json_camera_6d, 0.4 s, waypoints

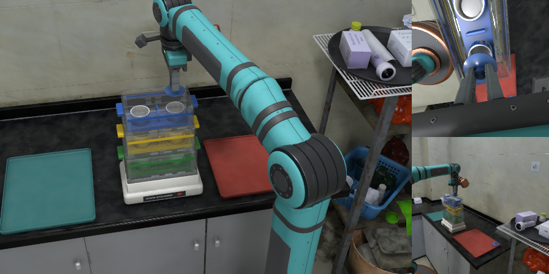R -86 -145 1392, -3 76 65, -25 -63 74, 16. Base. Camera 1893, 2 -76 -65
{"arm": {"position": [-0.086, -0.145, 1.392], "rotation": [-0.969, 0.140, -0.204, -0.246, -0.631, 0.736], "gripper": 0.016}, "base": [0.000, 0.000, 0.000]}

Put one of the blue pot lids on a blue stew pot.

{"arm": {"position": [-0.086, -0.137, 1.397], "rotation": [-0.969, 0.140, -0.204, -0.246, -0.631, 0.736], "gripper": 0.000}, "base": [0.000, 0.000, 0.000]}
